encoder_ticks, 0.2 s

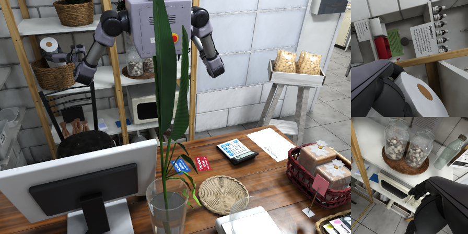R joints -1 24 137 -147 108 -152, 320 -169 205, -28 19 -94, 96 2 -28, 96, tips 15 -12 123, 26 105 124, 5 106 125, -16 106 122, -40 102 103. L joints 11 32 92 118 68 15, 549 605 305, 79 49 37, 43 -87 24, 83, tips 15 8 124, 24 -89 126, 5 -90 125, -14 -88 122, -36 -84 109. Torso joints 669. Base. Camera -1296 310 838, 81 -25 -54, -30 -96 -1
2036,2323,3610,380,3281,313,96,15,-12,123,26,105,124,5,106,125,-16,106,122,-40,102,103,2174,2408,3095,3389,2818,2213,83,15,8,124,24,-89,126,5,-90,125,-14,-88,122,-36,-84,109,669,0,0,2048

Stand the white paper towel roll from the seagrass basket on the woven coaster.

2036,2321,3610,378,3281,312,96,15,-12,123,26,105,124,5,106,125,-16,106,122,-40,102,103,2112,2421,3169,3346,2875,2306,68,15,0,126,24,-85,125,5,-87,125,-14,-86,122,-36,-83,109,669,0,0,2048
